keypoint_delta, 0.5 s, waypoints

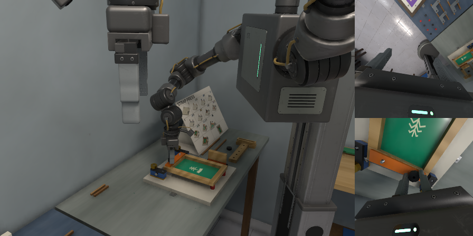R -17 619 1109, 0 100 0, 15 0 -99, 27. L -55 116 378, 0 100 0, -2 0 100, 110. Base. Camera 703, 1 36 93, 100 -2 0

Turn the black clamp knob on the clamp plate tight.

R500500500509500512490500487 L501501499500499500500499500 B500500500
